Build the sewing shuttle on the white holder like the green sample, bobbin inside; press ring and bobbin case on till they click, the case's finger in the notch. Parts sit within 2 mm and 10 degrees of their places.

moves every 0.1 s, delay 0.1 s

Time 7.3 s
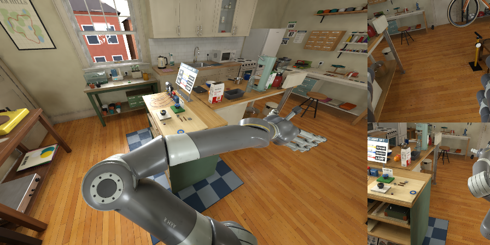C537 R615582349587525542537523410152t500408676i530590678m500590678r470590678e462571287

hold
B503500501
B511500504
B522500508
B533500512
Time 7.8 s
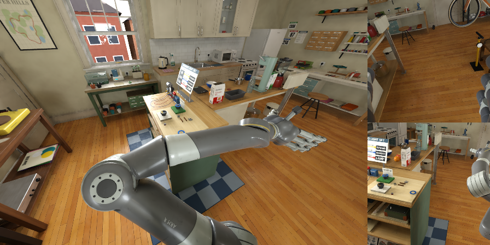C537 R615582349587525543537523410152t500408676i530590678m500590678r470590678e462571286

B543501515
B550501518
B556501519
B561501521
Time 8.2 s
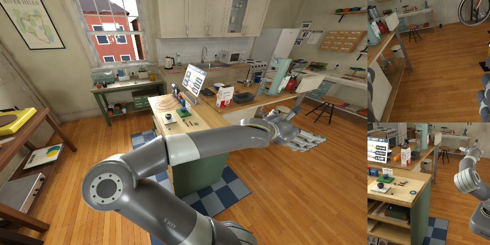C537 R615582349587525543537523410152t500408676i530590678m500590678r470590678e463571284

B564501522
B564501522
B563501522
B561501521
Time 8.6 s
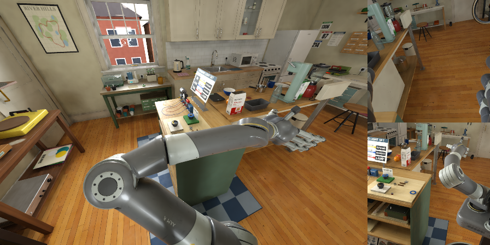C536 R614582351587525543537525410152t500408676i530590678m500590678r470590678e458574292

B555501519
B547501517
B537501513
B528500509
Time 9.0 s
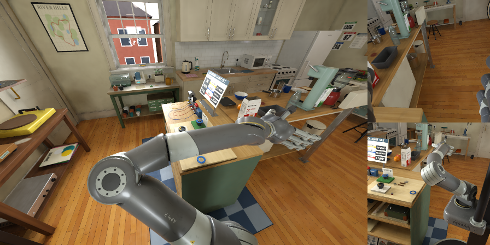C536 R615583353587525542537523410152t500408676i530590678m500590678r470590678e461574294

B518500505
hold
hold
hold
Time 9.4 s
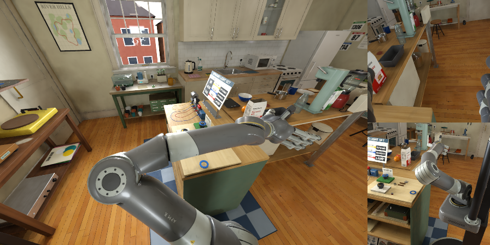C536 R615583354587525542537523410152t500408676i530590678m500590678r470590678e461574296

hold
hold
hold
R500502502
